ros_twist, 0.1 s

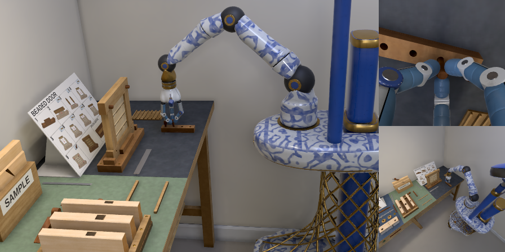R 581 -93 55, 0 1 -100, 97 -26 -1, 9, tips 0 -11 146, 10 6 146, -12 7 146. Base. Camera 121 1714 908, 19 -88 -43, -98 -17 -8

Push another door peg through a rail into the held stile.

twist: {linear: {x: -0.002, y: 0.004, z: 0.128}, angular: {x: -0.01, y: -0.23, z: -0.13}}
gripper: {position: 0.000}
thumb: {thumb_x: 0.000, thumb_y: 0.000, thumb_z: 0.000}
index: {index_x: 0.000, index_y: 0.000, index_z: 0.000}
middle: {middle_x: 0.000, middle_y: 0.000, middle_z: 0.000}
cmd_vel: {linear: {x: 0.000, y: 0.000}, angular: {z: 0.00}}
